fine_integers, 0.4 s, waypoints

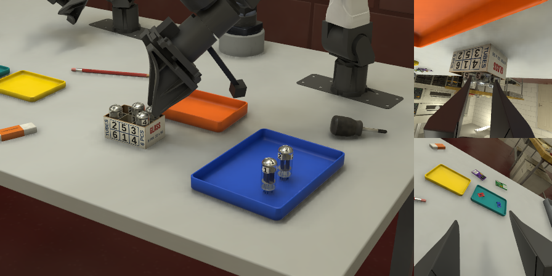R 273 -316 117, 92 18 -35, 36 -73 58, 75. L 440 154 56, 61 -45 -65, 60 80 0, 33. Camera 1183 859 506, -70 -56 -45, -63 78 0
27349,-31598,11700,21594,9912,16086,7500,44036,15449,5599,7219,21840,-3319,3289

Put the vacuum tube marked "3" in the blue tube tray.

27350,-31593,11699,21594,9915,16087,7500,43996,15426,5435,7246,21850,-3339,2310
